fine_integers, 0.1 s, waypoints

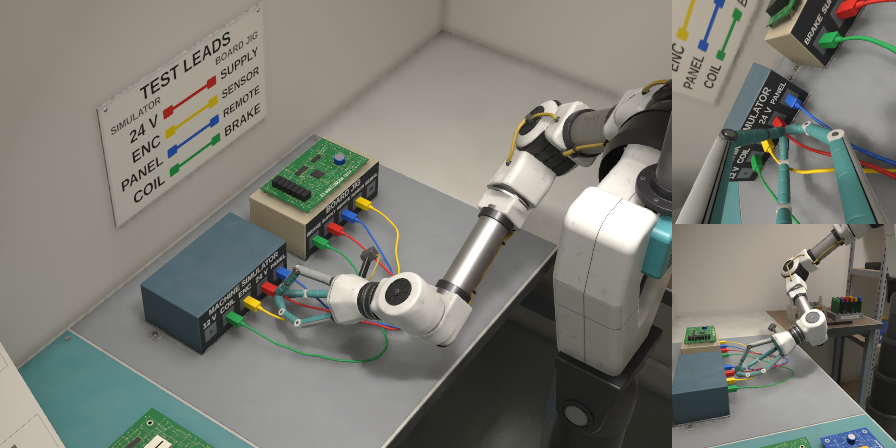R 580 -44 43, 88 0 -47, -47 0 -88, 0, tips 0 -4 197, 7 3 199, -4 3 199. Base. Camera -284 1001 1407, 44 -61 -66, -81 -59 1
57981,-4413,4308,-15594,15606,-9345,0,0,-388,19719,730,349,19872,-413,264,19886,0,0,0

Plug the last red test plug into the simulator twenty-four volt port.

59659,-4671,4708,-15538,15574,-9432,6323,0,2589,18177,-3713,-2147,17127,3943,-2327,17041,-3,26,1
